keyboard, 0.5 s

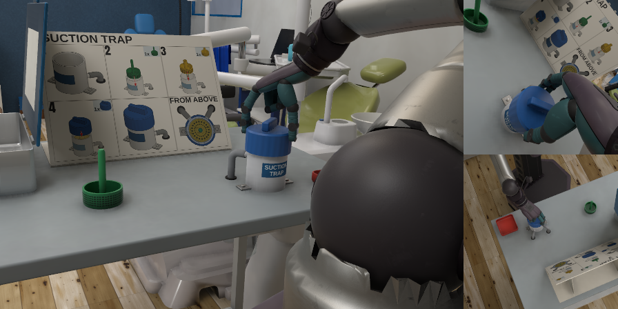R 82 200 833, 0 100 1, -85 -1 53, 80, tips 15 0 125, 24 94 125, 5 94 125, -10 41 57, -22 41 52. Camera 312, 1 29 96, 100 -5 0

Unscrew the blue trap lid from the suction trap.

> r1 z8 thumb -1 -50 6 index 3 28 0 middle 1 27 3
